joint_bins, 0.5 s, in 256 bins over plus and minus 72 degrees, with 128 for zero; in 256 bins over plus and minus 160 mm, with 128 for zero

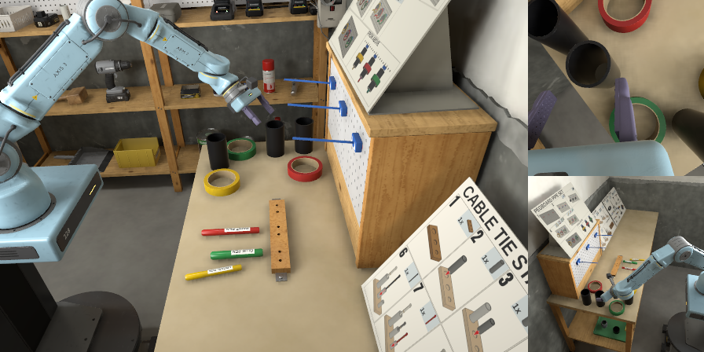R joints -36 49 -3 84 -75 51 -84, 668 270 122, 61 -35 -71, -50 -87 0, 72. Torso joints 496. Camera 705 -761 643, -2 82 -57, 100 -1 -5

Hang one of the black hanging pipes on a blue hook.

132 136 127 123 127 123 130 255 128
